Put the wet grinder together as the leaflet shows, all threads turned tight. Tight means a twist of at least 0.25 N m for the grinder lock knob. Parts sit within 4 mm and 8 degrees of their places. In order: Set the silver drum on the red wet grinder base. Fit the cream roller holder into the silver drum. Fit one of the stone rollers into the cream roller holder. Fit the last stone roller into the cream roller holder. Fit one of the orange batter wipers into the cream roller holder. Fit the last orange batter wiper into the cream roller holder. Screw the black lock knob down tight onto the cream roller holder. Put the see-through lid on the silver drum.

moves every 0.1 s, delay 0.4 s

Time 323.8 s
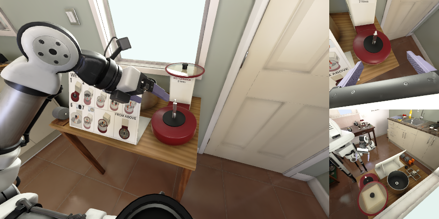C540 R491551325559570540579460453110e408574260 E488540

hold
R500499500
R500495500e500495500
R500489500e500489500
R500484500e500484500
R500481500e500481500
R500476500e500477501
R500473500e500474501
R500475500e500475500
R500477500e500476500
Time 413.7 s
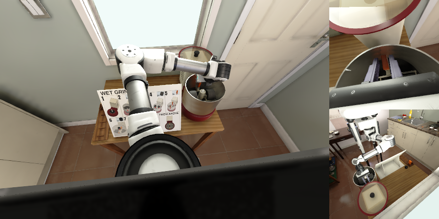C558 R555621382493577564599500512025e471561336 E494558

R449490495495500500500
R445498495494500499500
R445503496493500499503
R445507496492500499500
R445510497492500499500
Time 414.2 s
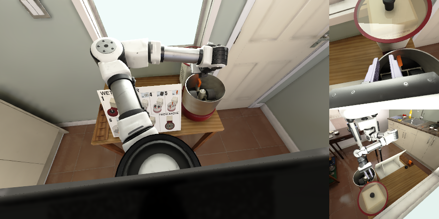C558 R541606380493578562599500512025e459553329 E494558

R446511497493500499500
R446512497493500499500
R446512496493500500500
R446512496493500500500
R446513496493500499503
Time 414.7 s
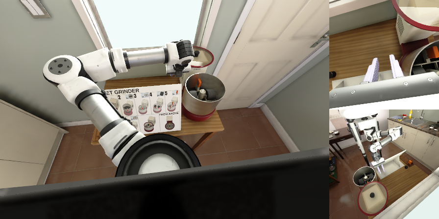C558 R512609378495586551599499512028e434556312 E494558

R446514495492500499500
R446514494492500499500
R447514493493500500504
R447515493493500500500
R447515492493500500505
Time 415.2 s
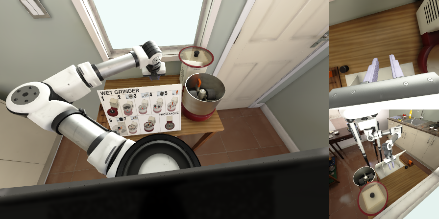C558 R483616375496592539599499511028e419561293 E494558

R446515492493499499500
R446515492493499499500
R447515492493500500500
R447514492494500500500
R447514492496500500500
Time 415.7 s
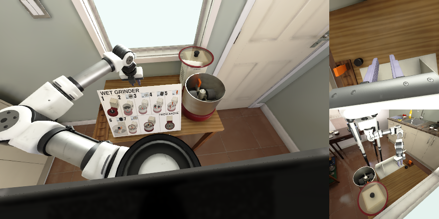C558 R454624371497596526599500511028e412566277 E494558

R448514492498500500500
R452513492
R457511491
R462508489
R467507487
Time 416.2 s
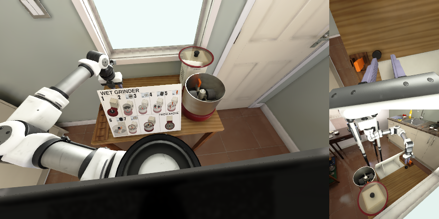C558 R426632367498599516599500511033e410570269 E494558

R475506488
R483504492
R492502496
hold
hold
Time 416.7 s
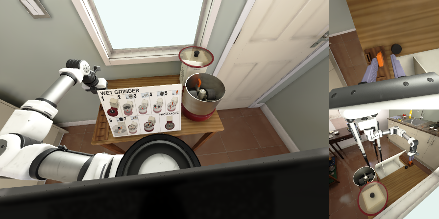C558 R405637361498599516599500511033e409573262 E494558

hold
R500509501
R500518501
R501524501
R501523501
R500519500
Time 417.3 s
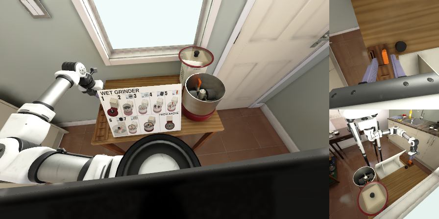C558 R402638359498599516599500511033e408574260 E494558

R500514500
R500508500
hold
hold
R500500500500499500467
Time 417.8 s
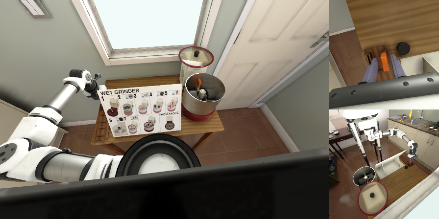C558 R402648360498599516599500511033e409579261 E494558

hold
hold
hold
hold
hold
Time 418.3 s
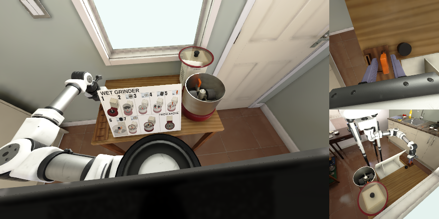C558 R402650360498599516599500512033e409580261 E494558

R501498500
R501492500
R501484500
R500475500
R500469500
R500466500
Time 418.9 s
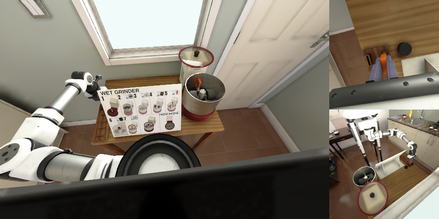C558 R402650360498599516599500512013e409580261 E494558

R500468500
R500475500
R500483500
R500492500
hold
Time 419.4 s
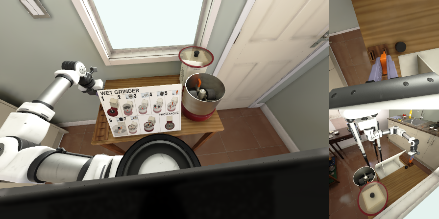C558 R402635360498599516599500512013e408573260 E494558

hold
R507494504
R516488508
R528481510e502491512
R538477510e503489513
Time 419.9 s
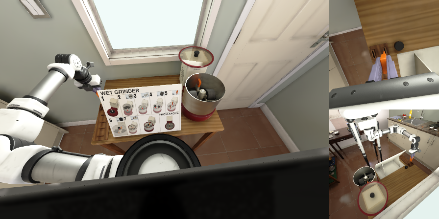C558 R402629360498599516599500512013e409569260 E494558

R545476507e503487511
R547476504
R548476502
R549477501
R549477500499501499500
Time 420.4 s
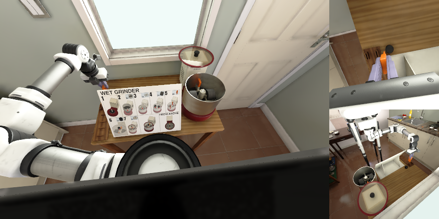C558 R415620364498599516599500512013e410565264 E494558

R549477499
R549477499
R548477499
R548478499
R549478499
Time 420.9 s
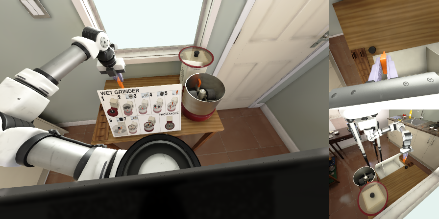C558 R441608365498599516599500512013e412557269 E494558

R549478499
R549478499
R549478498e516493529
R550478498e516500533
R550480497499500500500e519495531
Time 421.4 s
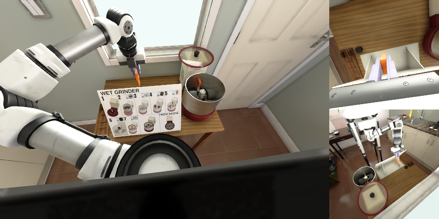C558 R467596364498599516599500512013e417547279 E494558

R550482495e523489529
R550484493e523497532
R551487491e524498531
R551492489e526493527
R551497487
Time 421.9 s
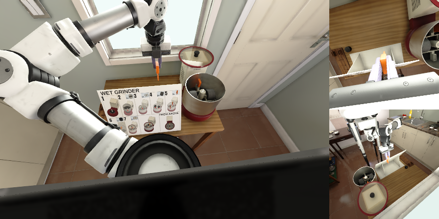C558 R494584363498599515599500512013e426542294 E494558

R550507486e527501528
R547517485e527513531
R543527485e525513527
R540532485e524508522
R539534485e526507521
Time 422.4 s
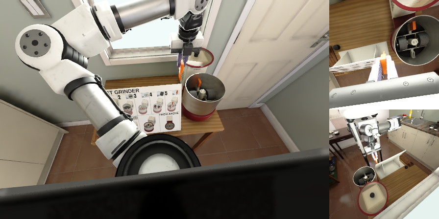C558 R521580357498599515599500512013e440538309 E494558

R537535486
R532534488
R528531489
R524529489
R521527491
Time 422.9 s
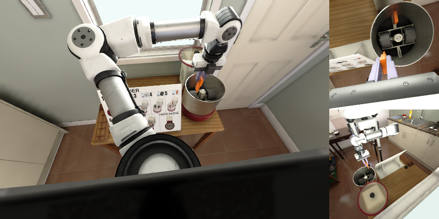C558 R544595350498599515599500512013e454543323 E494558

R516523494
R511517495
R506509497
hold
hold
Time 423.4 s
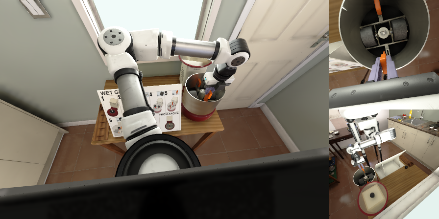C558 R557611344498599515599500512013e467547331 E494558

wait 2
R500500500
R500502501
R499504501
R499505501500501500500
R499505500
R500505500
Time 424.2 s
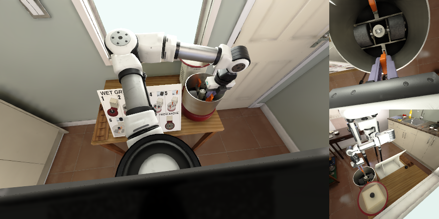C558 R560615343499599515599500512013e470549333 E494558

R500505500
R500505500
R500504499
hold
R500501500
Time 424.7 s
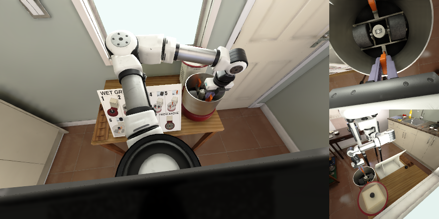C558 R559617343499599515599500511013e470550333 E494558

hold
hold
R500508500
R500516500
R500519500
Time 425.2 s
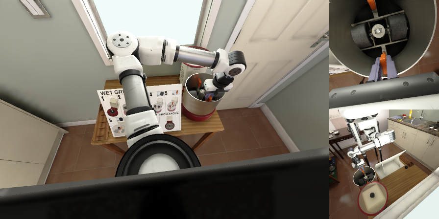C558 R559619343499599515599500511013e470551333 E494558

R500516500
R500512500
R500509500
R500505500
hold
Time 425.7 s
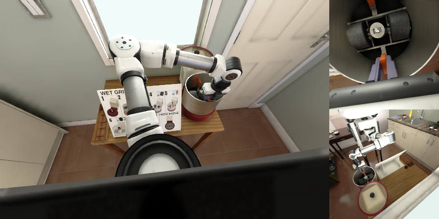C558 R559625343499599515599500511013e470553334 E494558

hold
R500500500500500500512
hold
hold
hold
R500498500
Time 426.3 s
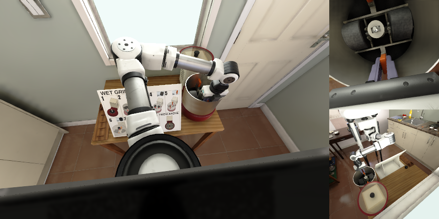C558 R559629343499599515599500511013e471555335 E494558

R500490500
R500480500
R500470500
R499465501
R492467506e490489493
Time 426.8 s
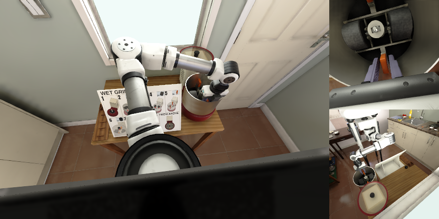C558 R559628343499599515599500511025e471555335 E494558

R484474513500501500503
R472482523502504499500
R463488529503507498506
R457493532504511498500
R456495532506514498504
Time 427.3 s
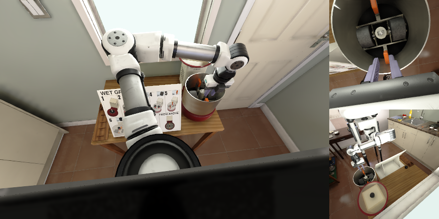C558 R557612345499599516599499511025e468549332 E494558

R455497529507515498500
R454499525506514497504
R452504521506514497500
R451508517507515497503
R451510514507515498500
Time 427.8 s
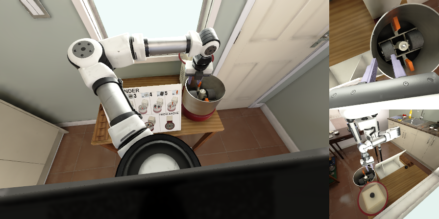C558 R536607360505597522600496492035e449550322 E494558

R451511513506514498504
R451512513506514498500
R451513512506514497503
R451513511506514497500
R450514510506514498504
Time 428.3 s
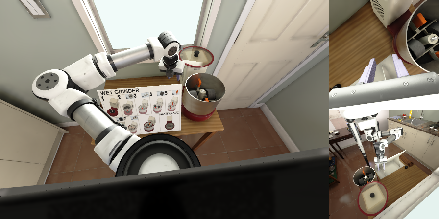C558 R510610370517594530594494465046e427561304 E494558

R450515509506515498500
R451516507506515498504
R451516505506514498500
R451517503506514498500
R451518501506513498500
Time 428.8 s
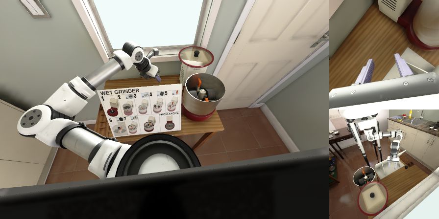C558 R484617376530589534581494442053e415576285 E494558

R451519499505511498503
R451520496504508499500
R451521493
R452522491501502501500
R454524488
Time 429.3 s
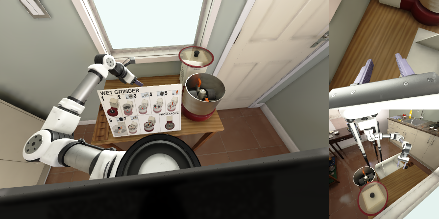C558 R457627378543584533564498423060e412590272 E494558

R459526485
R464527481
R472526480
R479524481500499500500
R486521485
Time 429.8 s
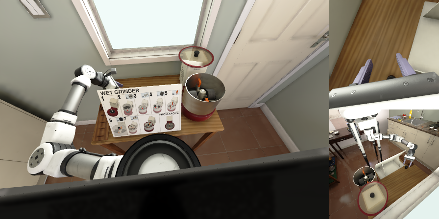C558 R432638373545583533559500419060e412597264 E494558

R491517490
R495509495
R499503498
hold
hold
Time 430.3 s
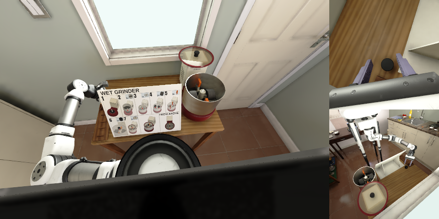C558 R420651364545583533559500420060e413603256 E494558

R500509500
R500518499
R500523499
R500523500
R500520500e505512502
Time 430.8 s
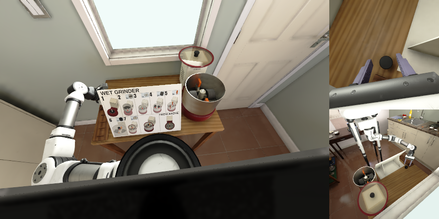C558 R419653363545583533559500420060e413604254 E494558

R500515500
R500508500
hold
hold
R500500500500500500460
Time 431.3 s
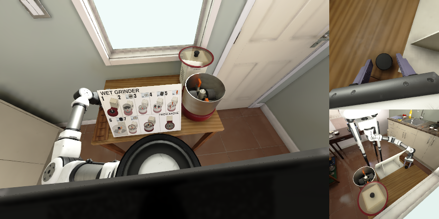C558 R419664362545583533559500420060e415610255 E494558

R500500500500500500460
R500500500500500500460
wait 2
R500500500500500500460
R500500500500500500490
R500500500500500500490
R500499500500500500490
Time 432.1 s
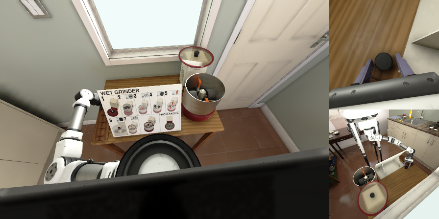C558 R419666362545583533559500420049e415611255 E494558

R500493500
R500485500
R500478500
R500474500
R500478500
R500484500
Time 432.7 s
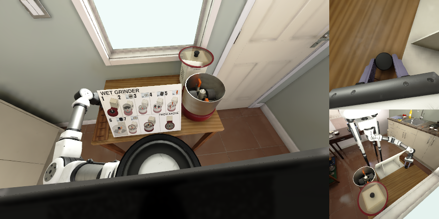C558 R419664362545583533559500420041e415611255 E494558

R500492500
hold
hold
R503497504
R505494507
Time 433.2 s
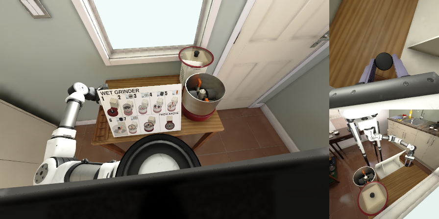C558 R419653362545583533559500420041e413606254 E494558

R506493508
R505494507
R503496504
hold
hold
hold
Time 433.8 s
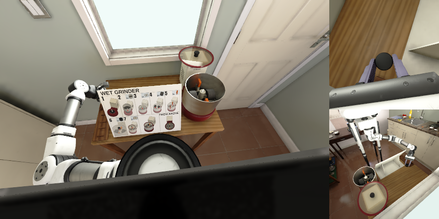C558 R421651365545583533559500420041e413604256 E494558

R500500500e498494499
Re494480499
Re491467500
Re491462502
Re494465502
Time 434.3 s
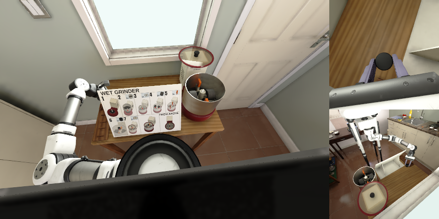C558 R422650366545583533559500420041e413604257 E494558

Re496466504
R500500500e497465507
R500501499e498465509
Re499476507
hold
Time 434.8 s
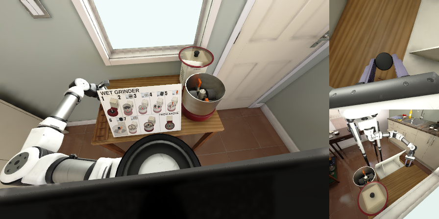C558 R422650366545583533559500420041e409589257 E494558

R500500500
hold
hold
R506494506
R513487512
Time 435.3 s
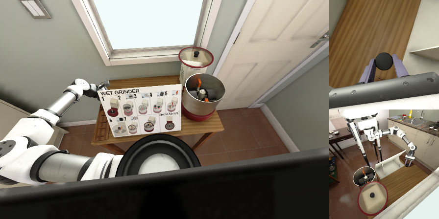C558 R422651366545583533559500419041e408575260 E494558

R523480518499500500500
R530475521
R538473519
R542473514
R546474510
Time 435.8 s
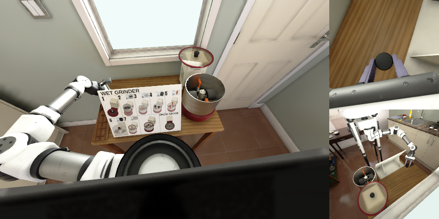C558 R425647369545583533559500420041e409574262 E494558

R547475508500499500500e507473511
R547476506500497500500e508471510
R548476504500496499500e510469510
R548476502500495499500e512467511
R548478500500494500500e511473510
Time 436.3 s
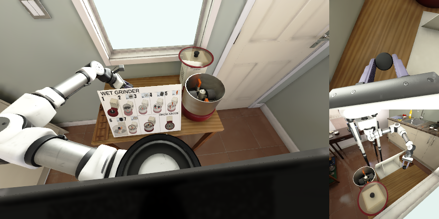C558 R447633377545583533560500420041e411563270 E494558

R548479499500494500500e508484509
R548479498500494499500e505494509
R549480496500493500500e504499511
R549482494500493500500e504501513
R549484492500493500500e505504517
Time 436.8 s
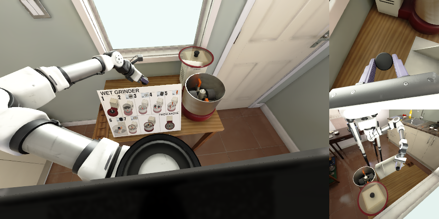C558 R473620379541583537567500425041e416547276 E494558

R549485491500493499500e505509520
R550486489500493499500e508507524
R550487488500493500500e512506529
R550488488499493500500e517499532
R550491488499493500500e520502536
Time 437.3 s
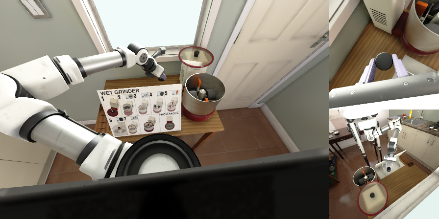C558 R499611376536583542575500434041e419545282 E494558

R550495488500493500500e525499537
R550500488500493500500e529503540
R550505488500494500500e533509542
R549511488500495500500e537508541
R545518489500497500500e538504535
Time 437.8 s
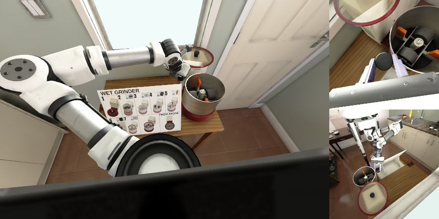C558 R526605370531583546583500444041e427547298 E494558

R539522490
R528520492500499499500
R517514495
R508508498
hold
